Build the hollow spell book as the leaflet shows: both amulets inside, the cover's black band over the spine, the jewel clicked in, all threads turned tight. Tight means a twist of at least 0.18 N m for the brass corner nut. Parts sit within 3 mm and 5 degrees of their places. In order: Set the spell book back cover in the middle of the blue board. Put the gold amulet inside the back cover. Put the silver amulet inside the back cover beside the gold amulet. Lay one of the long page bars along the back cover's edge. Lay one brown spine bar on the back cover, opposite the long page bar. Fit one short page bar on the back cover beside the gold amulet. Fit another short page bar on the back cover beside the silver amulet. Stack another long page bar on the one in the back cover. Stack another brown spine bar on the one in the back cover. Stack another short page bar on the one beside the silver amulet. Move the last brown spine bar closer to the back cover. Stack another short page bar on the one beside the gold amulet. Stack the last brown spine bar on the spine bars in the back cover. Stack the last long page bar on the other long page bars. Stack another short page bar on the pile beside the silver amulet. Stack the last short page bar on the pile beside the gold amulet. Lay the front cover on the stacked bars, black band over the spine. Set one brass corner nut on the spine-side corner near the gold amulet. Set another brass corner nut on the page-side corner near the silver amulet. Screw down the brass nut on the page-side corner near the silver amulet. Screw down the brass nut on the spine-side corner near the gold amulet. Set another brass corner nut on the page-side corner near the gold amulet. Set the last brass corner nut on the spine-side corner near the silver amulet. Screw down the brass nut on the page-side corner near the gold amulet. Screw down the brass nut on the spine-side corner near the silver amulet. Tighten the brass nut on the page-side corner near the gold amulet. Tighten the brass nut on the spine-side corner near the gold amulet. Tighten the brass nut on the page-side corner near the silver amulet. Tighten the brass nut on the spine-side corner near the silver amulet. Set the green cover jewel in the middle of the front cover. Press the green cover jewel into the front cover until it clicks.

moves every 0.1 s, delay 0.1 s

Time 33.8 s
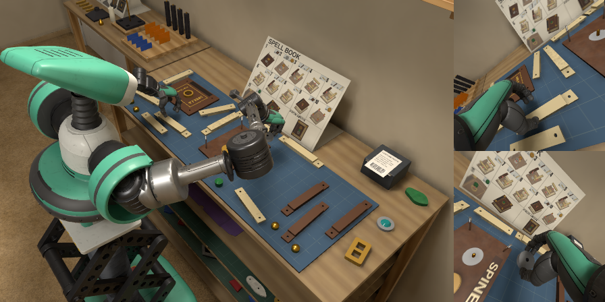C545 R538740514501600501577499563036t515521624i524572625m506572625r490543556l478542551e517669416 L448753559501600500429500430036t515479624i524428625m507428625r490460566l479461560e348727545

R457508532
R465517526 L500502499
R480527515e494511522 L500500499
R494532504e498512512
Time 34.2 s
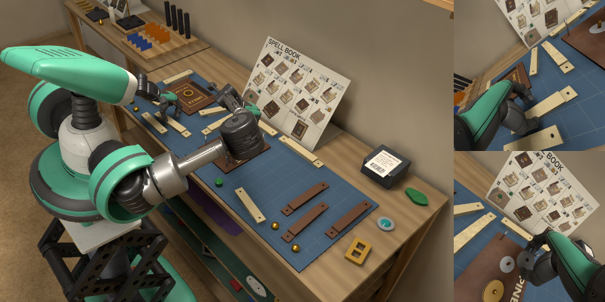C545 R521743527500600500577499563036t515521624i524572625m506572625r490543556l478542551e513670431 L448758559500600500429500429036t515479624i524428625m507428625r490460566l479461560e347728544

R501526499
R501516499
R500506500 L500499500
hold
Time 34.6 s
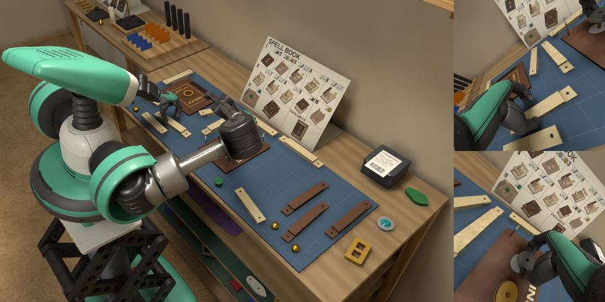C545 R518755530500600501577499563036t515521624i524572625m506572625r490543556l478542551e512674435 L448758559500600500429500429036t515479624i524428625m507428625r490460566l479461560e347728544

hold
hold
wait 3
R500500500 L500503499
R500501500 L500508499
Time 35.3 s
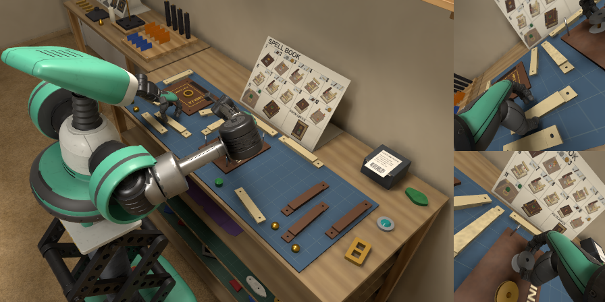C545 R518756530500600501577499563036t515521624i524572625m506572625r490543556l478542551e512675435 L448758559500600500429500429036t515479624i524428625m507428625r490460566l479461560e347728544

R500502499 L500512499
R500502499 L500514500t500497500i500503500m500503500
R500503500 L500512500t500495500i500505500m500508500
R500504500 L499508500i500505500m500505500
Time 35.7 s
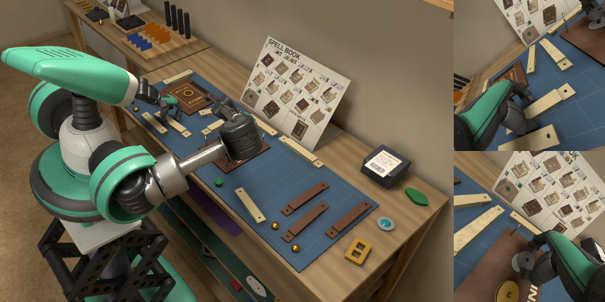C545 R518756529500600501577499563036t515521624i524572625m506572625r490543556l478542551e512675435 L448763559500600500429500429035t515478624i524428625m507428625r490460566l479461560e346730543

R499503500 L499504500t500496500i500505500m500505500
R499501501 L500501500t500501500i500506500m500499500
R499500500 Lt500497499i500501499m500502499
R500500499 Lt501492498i499502499m500503499r500500498l500500498
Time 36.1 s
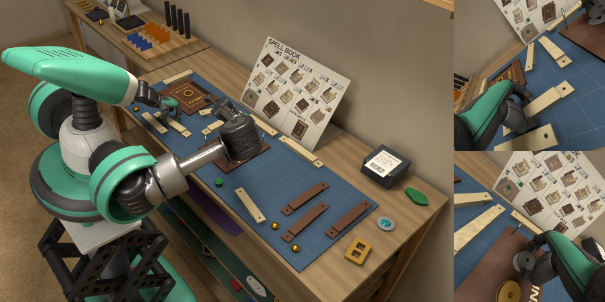C545 R518758529500600501577499563036t515521624i524572625m506572625r490543556l478542551e512676435 L448765559500600500429500429027t515475625i524433626m507433625r490460566l479461560e346730542

Lt501487497i499503498m499505498r500500497l501500497
R501500499 Li499505499r500500497
R501501499 Lm500505498r500500497l501499497
R501501500 Lt501491498r500500497
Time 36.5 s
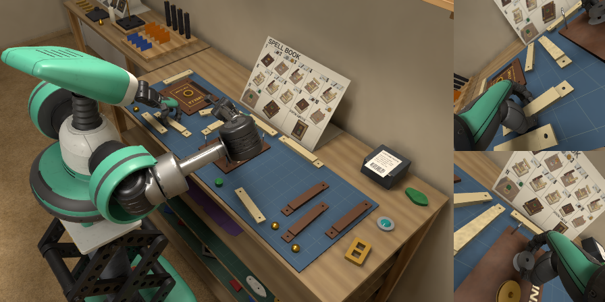C545 R518758529500600501577499563036t515521624i524572625m506572625r490543556l478542551e512676435 L448765559500600500429500429024t515473624i523434625m506434625r490460564l479461558e346730542

Li500506499m500505499r500500497l500500498
R500501501 Lr500500497l500500498
R499502500
R499502500 Lt500491498m500505499r500499497l500499498
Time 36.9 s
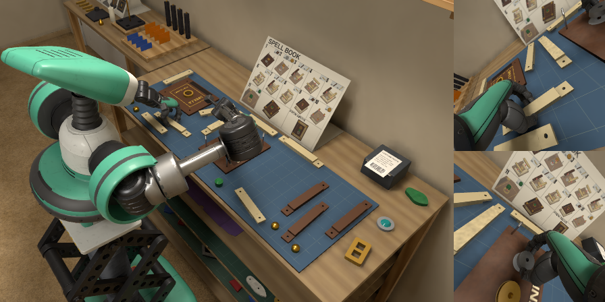C545 R518758529500600501577499563036t515521624i524572625m506572625r490543556l478542551e512676435 L448765559500600500429500429022t515472624i524435625m506435625r490460560l479460554e346730542

R500501500
R500500500
Lt501490498i499505499m500505498r499499499l500499498
hold
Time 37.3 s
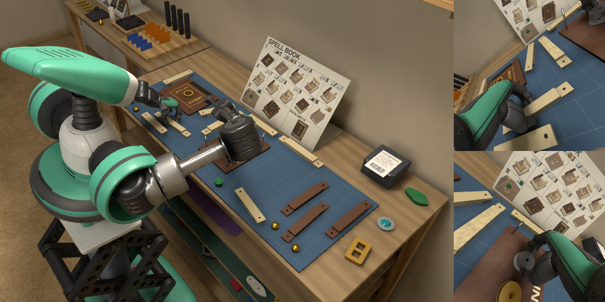C545 R518759530500600501577499563036t515521624i524572625m506572625r490543556l478542551e512677435 L448765559500600500429500429020t515471624i524436625m507436625r490459558l479459552e346730542

hold
Lm499505498r500499499
hold
hold
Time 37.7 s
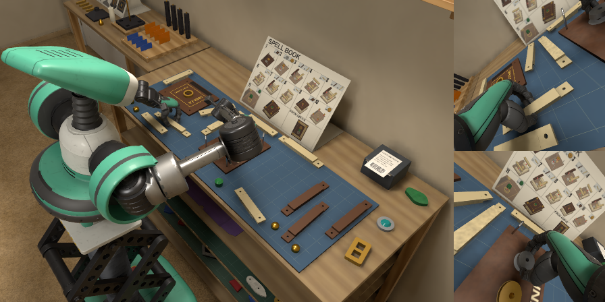C545 R518759529500600501577499563036t515521624i524572625m506572625r490543556l478542551e512677435 L448765559500600500429500429019t515471624i523436625m507436625r490458557l478459551e346730542

R500503500
R500507499500499500500t500508499i500496500m500495499
R499508499t500503500i500499500m500498500
R499507500501500501500t500499500i500501500m500501500
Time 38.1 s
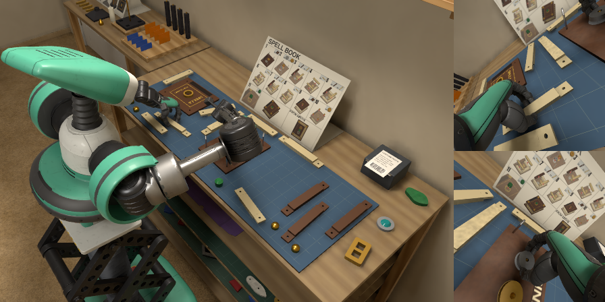C545 R518760529500600501577499564036t515521624i524572625m506572625r490543556l478542551e512678436 L448765559500600500429500429019t515471624i523436625m506437625r490458556l478459551e346730542

Rt500499500i500501500m500501500
R500501500500500500500t500498500i500502500m500502500
Rt500498500i500503500m500503500
Rt500496500i500504500m500504500
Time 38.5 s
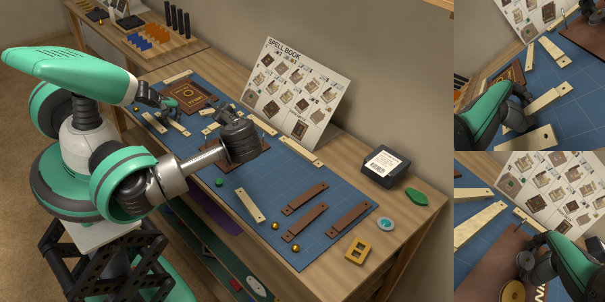C545 R518762529500600501577499564040t515519624i524574625m506574625r490543556l478542551e513679436 L448765559500600500429500429019t515471624i523436625m506437625r490458556l478459551e346730542

Rt500497500r500499502l500499501
Rm500502500r500498506l501498505
Ri500501500r500499504l500498504
Rm500501500r500497504l501498504
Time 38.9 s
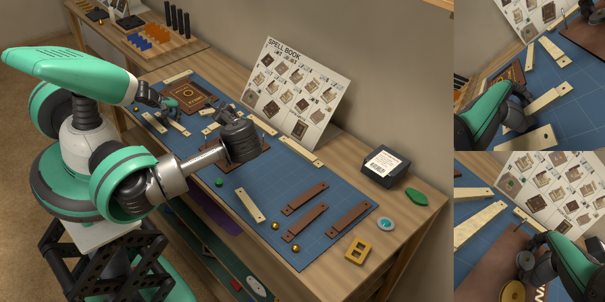C545 R518762529500600501577499564047t515516624i524577625m506577625r490541559l478540554e513679436 L448765559500600500429500429019t515471624i523436625m506437625r490458556l478459551e346730542

R500498500r500498504l501499504 L500498500
R500492500l501499504e499493499 L500493500t500494499m500504499r500499499
R500483499t500503500i500497500m500497500r500501504l500500503e499488497 L500484500i500504499
R500467499t500505500i500495500m500495500e499482494 L500469499t500495499i500503499m500503499r500499500
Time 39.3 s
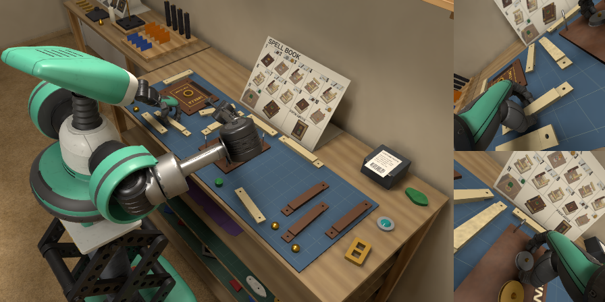C545 R518761530500600501577500564048t515516624i524578625m506578625r490539564l479539558e513678436 L448764559500600500429500429019t515471624i523436625m506437625r490458556l478459551e346730543

R502455498500501500500t500505500e500478489 L501457499500501500500r500500501l500500501
R511453488500506500500i500499500m500499500 L508453496500508500500t500495499i499502499m500502499
R522461477500512500500t500505499i499498499m500498499r500500497l501501498 L517458492500516500500r500501501
R534478466499517500500t499500500i500499500m500499500r500499500l501500500e506489473 L526474489500524500500l501500501
